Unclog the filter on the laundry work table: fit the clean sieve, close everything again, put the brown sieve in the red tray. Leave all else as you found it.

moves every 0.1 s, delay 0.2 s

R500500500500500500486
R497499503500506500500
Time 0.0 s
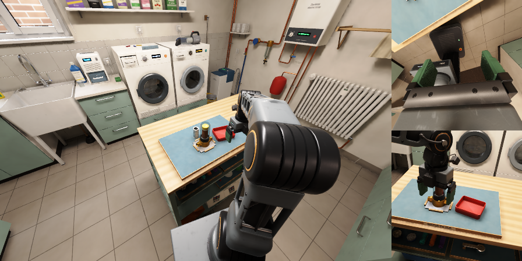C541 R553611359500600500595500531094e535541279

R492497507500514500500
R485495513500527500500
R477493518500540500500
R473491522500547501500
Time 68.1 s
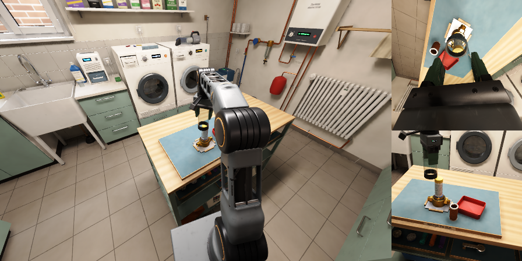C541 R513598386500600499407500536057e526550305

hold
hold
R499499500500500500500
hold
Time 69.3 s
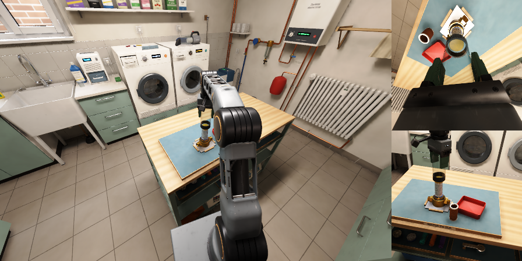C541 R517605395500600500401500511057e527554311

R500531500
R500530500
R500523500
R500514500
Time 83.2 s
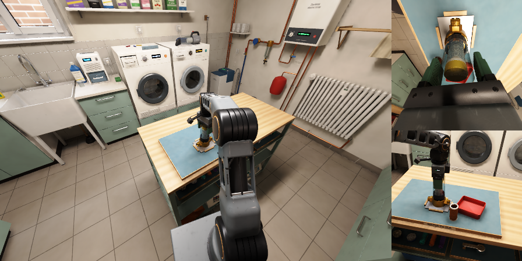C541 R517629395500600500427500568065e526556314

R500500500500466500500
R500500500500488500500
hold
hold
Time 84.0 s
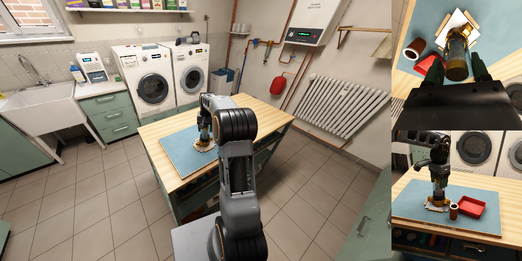C541 R517629395500600500401500511057e526556314

R500500500500558500500
R500500500500559500500
R500500500500559500500
R499500500500559500500
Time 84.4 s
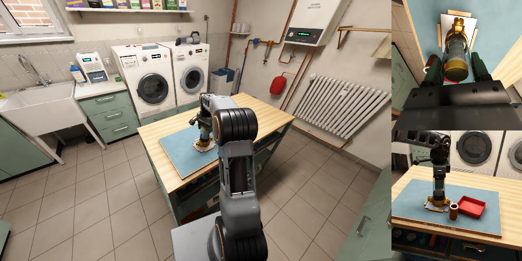C541 R517629395500600500431500573057e526556314

R499500500500559500500
R499500501500558500500
R499500501500559500500
R499500501500559500500
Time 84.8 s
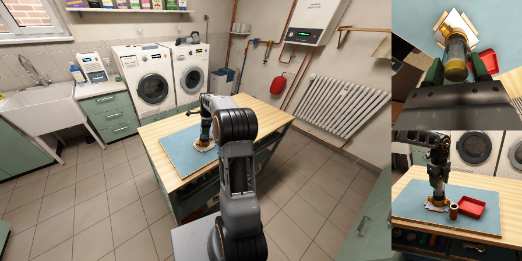C541 R517629395500600500514500599057e526556314

R499500501500559500500
R499500501500559500500
R499500501500559500500
R500500501500559501500
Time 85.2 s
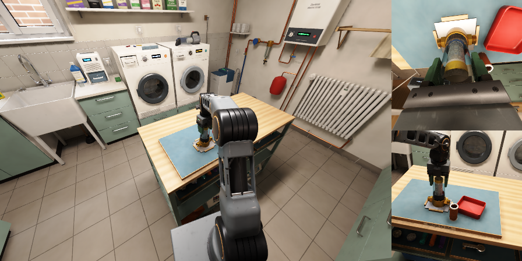C541 R517629395500600500586500551057e526556314

R500500501500559501500
R500500501500559501500
R500500501500559501500
R500500501500559501500
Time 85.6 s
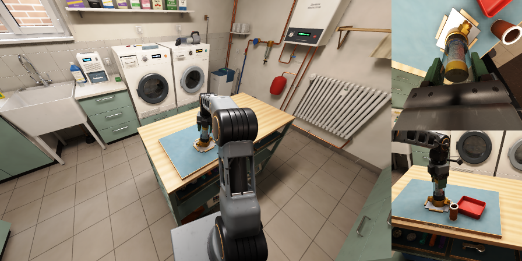C541 R517629395501600500594499465057e526556313

R500500501500560501500
R500500501500560501500
R500500501500560501500
R500500501500559501500
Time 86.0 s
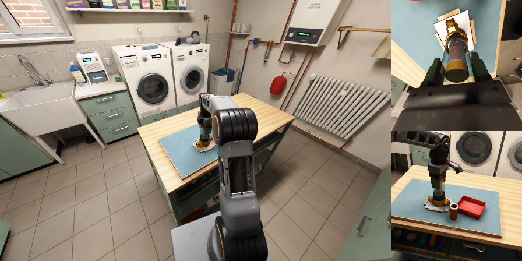C541 R517629395501600500531500405057e526556314

R500500501500559501500
R500500501500559501500
R500500500500559500500
R500500500501555500500
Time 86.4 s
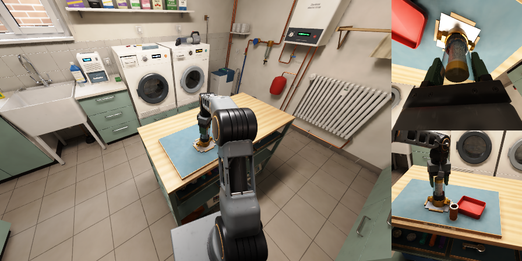C541 R517629395500600500454500411057e526556314

R500500500501535500500
hold
hold
R500500500500500500500
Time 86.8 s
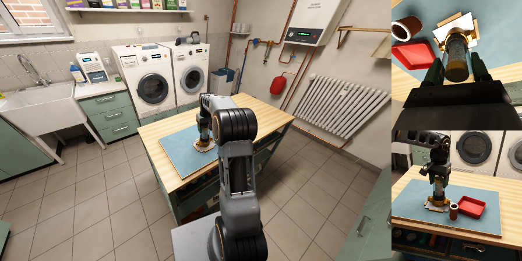C541 R517629395500600500406500466057e526556314

hold
hold
R500500500500500500510
R500500500500500500508
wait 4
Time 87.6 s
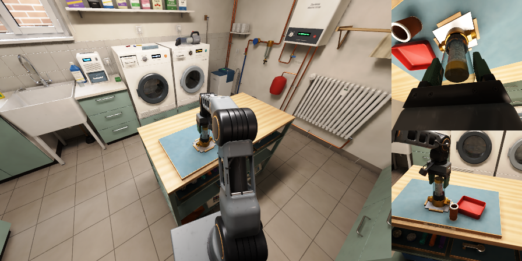C541 R517629395500600500406500466067e526556314

R500500500500496500500
R500500500500475500500
R500500500500453500500
R500500500500443500500
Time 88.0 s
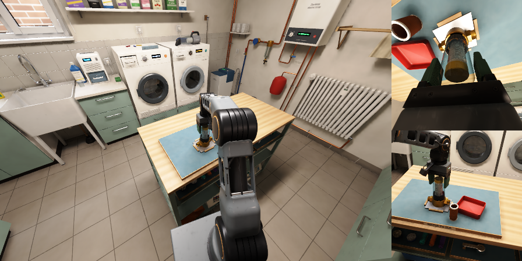C541 R517629395500600500409500459065e526556314

R500500500500441500500
R500500500500441500500
R500499500500440501500
R500499500500441501500
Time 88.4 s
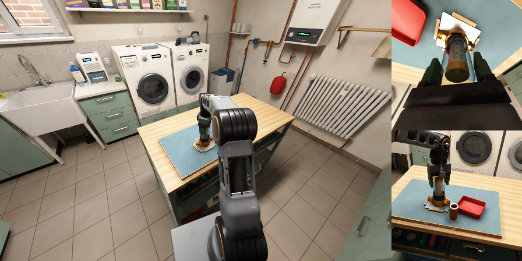C541 R517629395500600500470500405065e526556314

R501500500500442500500
R501500500501441500500
R500500500500441500500
R500500500500440500500
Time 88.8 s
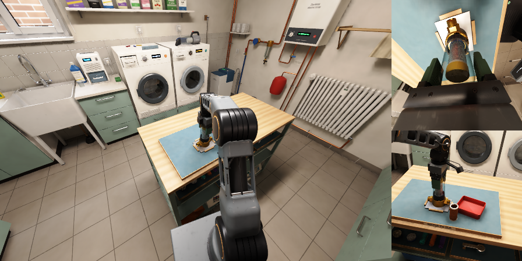C541 R517629395500600500556500417065e526556314

R500501500500441500500
R500500500500441500500
R500499500500440500500
R500500500500441500500
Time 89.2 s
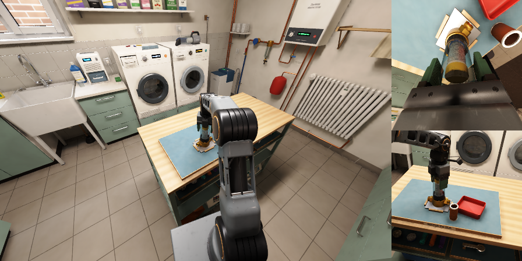C541 R517629395500600500600500492065e526556314

R500500500501441500500
R500500500501441500500
R500500500500441500500
R500500500500440500500
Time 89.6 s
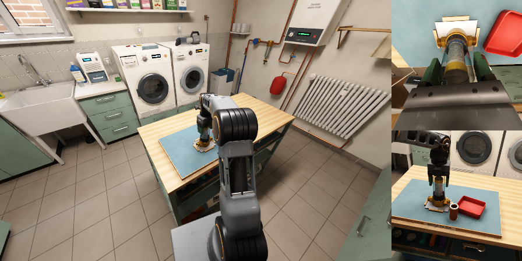C541 R517629395500600500569500573065e526556314

R500500500500441500500
R500500500500441500500
R500500500500441500500
R500500500501441500500
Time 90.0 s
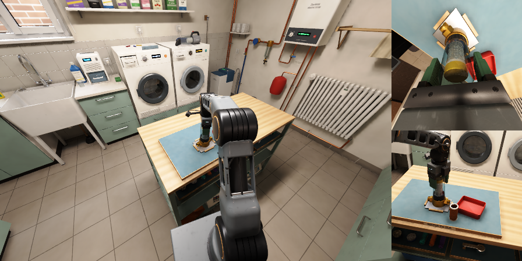C541 R517629395500600500486500599065e526556314

R500500500501446500483
R500500500500466500500
R500500500500488500500
hold
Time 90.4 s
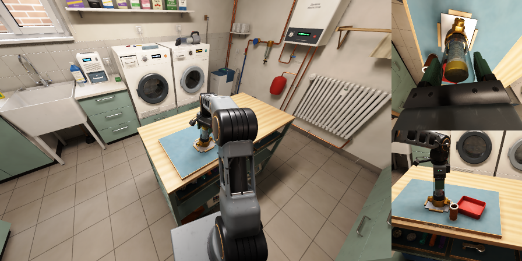C541 R517629395500600500418500557065e526556314

hold
hold
R500500500500504500500
R500500500500525500500
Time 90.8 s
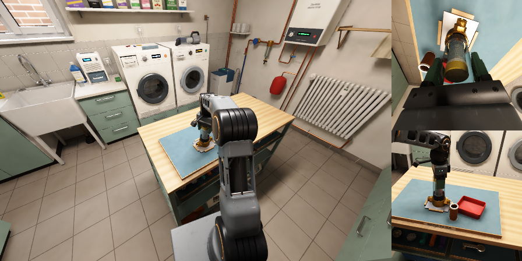C541 R517629395500600500415500553057e526556314

R500500500500547500500
R500500500500557500500
R499500500500559500500
R499500500500559500500
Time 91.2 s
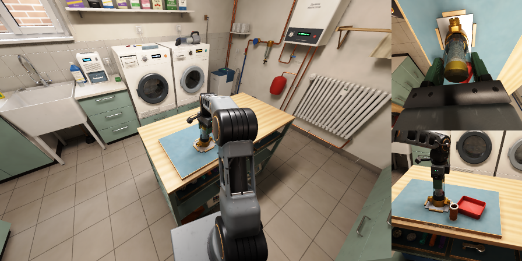C541 R517629395500600500449500586057e526556314

R499500500500559500500
R499500501500558500500
R499500501500559500500
R499500501500560500500
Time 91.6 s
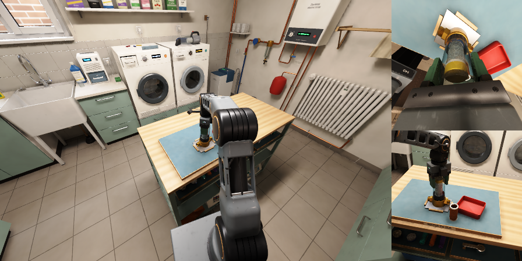C541 R517629395500600500535500594057e526556314

R499500501500558500500
R500500501500559501500
R500500501500559501500
R500500501500558501500
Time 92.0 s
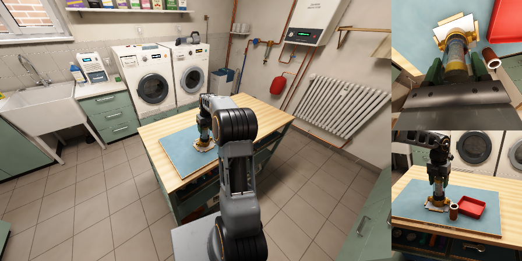C541 R517630395500600500591499542057e526556314

R500500501500558501500
R500500501500560501500
R500500501500560501500
R500500501500560501500
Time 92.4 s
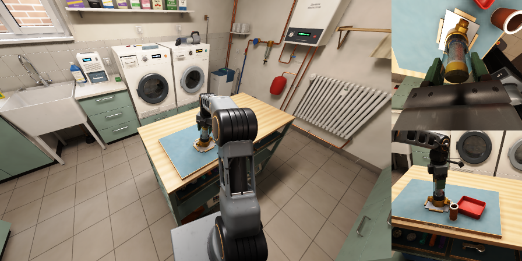C541 R517630395501600500584499446057e526556314

R500500501500559501500
R500500501500559501500
R500500501500556501500
R500500501500543500500
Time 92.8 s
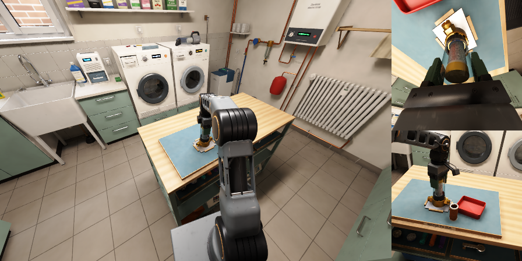C541 R517630395500600500511500401057e526556314

R500500501500527500500
R501500500500520500500
R501500500500517500500
R500500500500511500500
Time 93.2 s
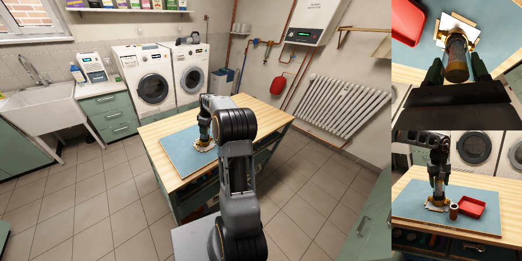C541 R517630395500600500456500410057e526556314

R500500500500505500490
hold
hold
hold
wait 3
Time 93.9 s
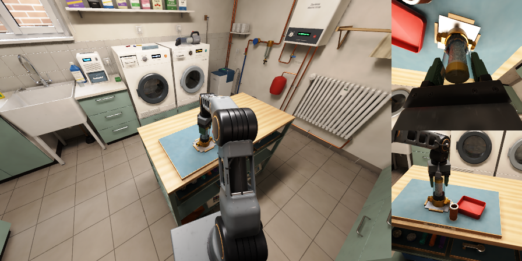C541 R517630395500600500445500416056e526556314

R500500501500508500500
R500500501500514500500
R500500501500512500500
hold
hold
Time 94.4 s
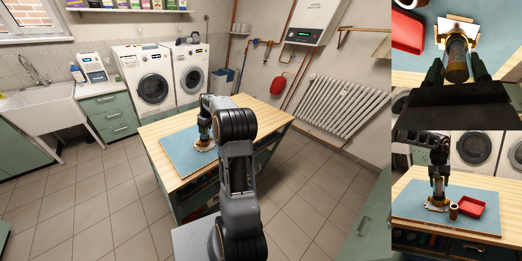C541 R517630395500600500437500422056e526556314

R500500501500504500516
hold
hold
R500500500
hold
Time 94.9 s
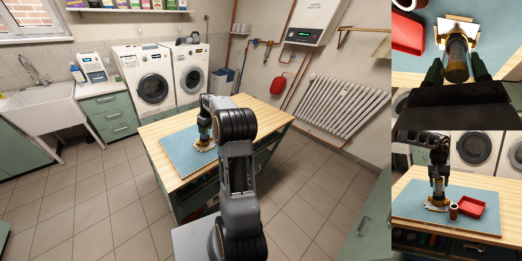C541 R517630395500600500436500423061e526556314

hold
hold
hold
R500491500500496500500
R500480500500490500500
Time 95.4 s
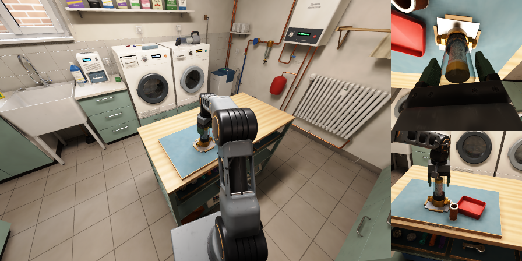C541 R517630395500600500434500425072e526556314

R500467499500475500500
R502459499500461500480
R508460499500453500500
R517470497500450500500
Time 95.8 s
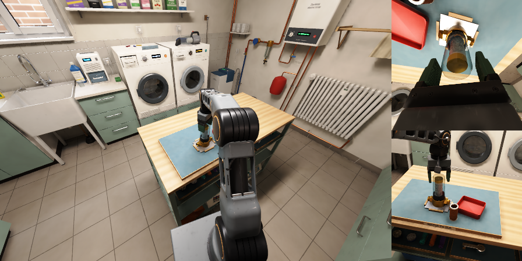C541 R517622395500600500450500414072e526555312

R531488495500450500500
R543505493500452500500
R549512492500451500500
R547513492500451500500
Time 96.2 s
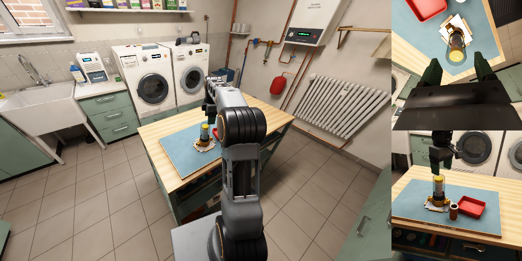C541 R525609393500600500520500402064e529552309

R539520493500450499500
R528529496500450499500
R514538498500452499500
R504543500500455500500
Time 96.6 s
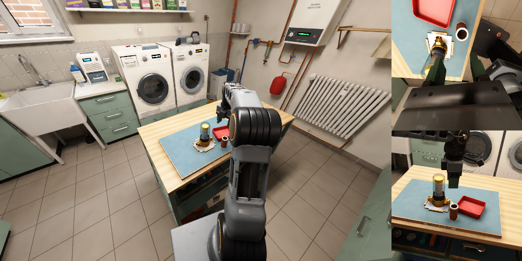C541 R544616390499600500582501442052e536551307

R500536500500465500500
R500525500500476499500
R500512499501488499500
hold
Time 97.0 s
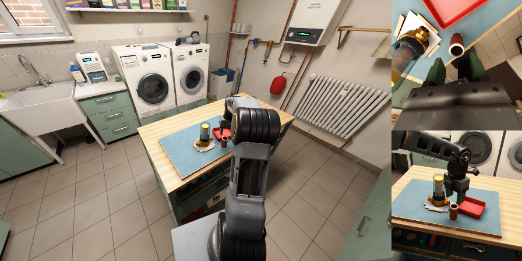C541 R548632389500600500600500503052e538554310

R500500500500500500500
hold
hold
R499505500
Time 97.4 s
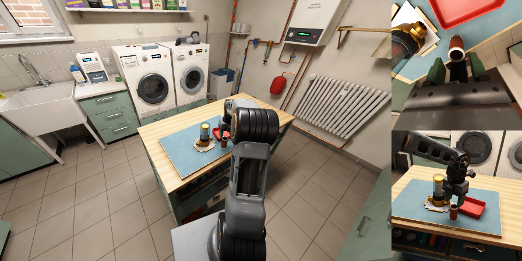C541 R548636389500600500599500514052e537554311

R499512500
R500520500
R500523500
R500520500
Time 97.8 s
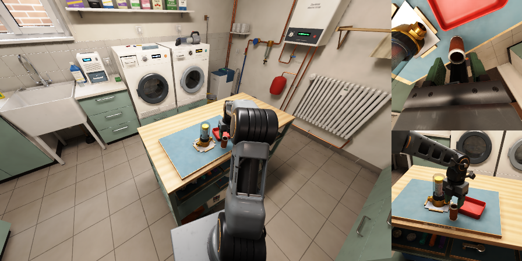C541 R548638389500600500599500514052e537555312

R500515500
R500508500
hold
hold
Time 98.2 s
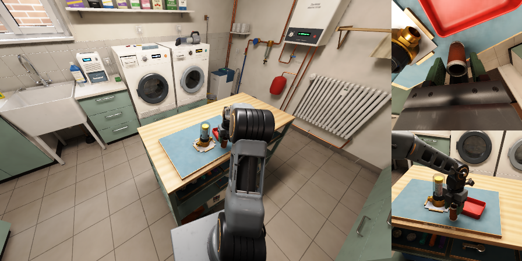C541 R548646389500600500599500514052e538557315

R500500500500500500480
hold
hold
hold
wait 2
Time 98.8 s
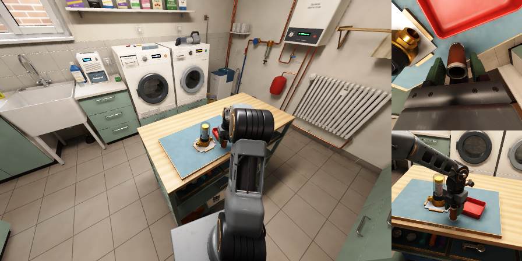C541 R548647389500600500599500514048e538557315

hold
hold
R500500500500500500495
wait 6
R500492500
R500482501
R501473508
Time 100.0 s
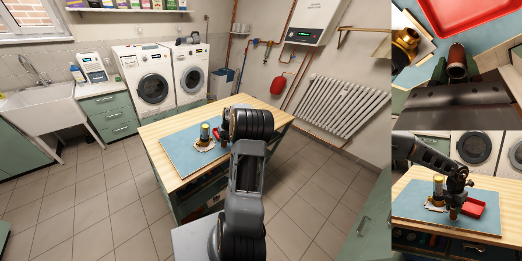C541 R548647389500600500599500514037e538557315

R503470518
R505478532
R506490543
R506498547
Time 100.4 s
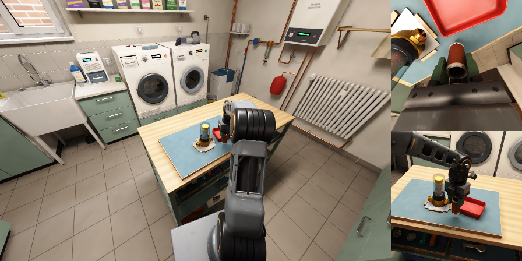C541 R548637393500600500599500514037e538557315

R506501545
R504503533
R503506521
R501504510
